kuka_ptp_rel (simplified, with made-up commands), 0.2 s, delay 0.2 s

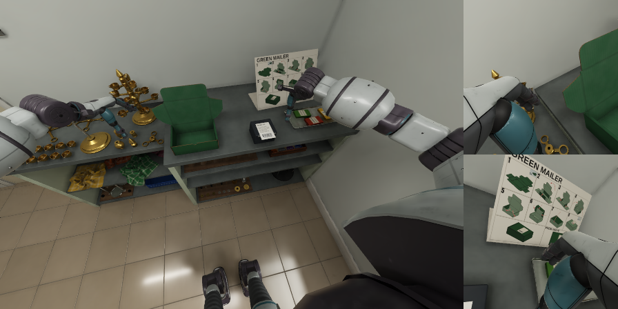R joints 55 63 -48 102 35 -75 68, 711 -475 139, -1 0 -100, 84 -54 0, 119, tips 22 -14 152, 30 130 153, 6 130 155. L joints 75 65 -70 99 71 -36 27, 759 314 198, 11 -29 -95, -96 22 -17, 119, tips 21 14 152, 30 -130 153, 5 -130 154. Torso joints 529. Base. Camera 146 -17 693, 54 -13 -83, -24 -97 0

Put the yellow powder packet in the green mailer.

R: PTP_REL {A1 0.53, A2 0.12, A3 -0.57, A4 -2.96, A5 -0.44, A6 -0.65, A7 3.01}
R: GRIP(104.8)
R: SET_thumb({thumb_x -0.4, thumb_y 7.1, thumb_z 1.2})
R: SET_index({index_x 0.0, index_y -6.9, index_z 0.2})
R: SET_middle({middle_x 0.0, middle_y -7.1, middle_z 0.5})
L: PTP_REL {A1 -0.03, A2 0.01, A3 -0.01, A4 -0.06, A5 0.09, A6 0.05, A7 -0.09}
L: GRIP(99.7)
L: SET_thumb({thumb_x 0.1, thumb_y -7.0, thumb_z 0.2})
L: SET_index({index_x -0.1, index_y 6.9, index_z 0.2})
L: SET_middle({middle_x 0.0, middle_y 6.8, middle_z 0.0})
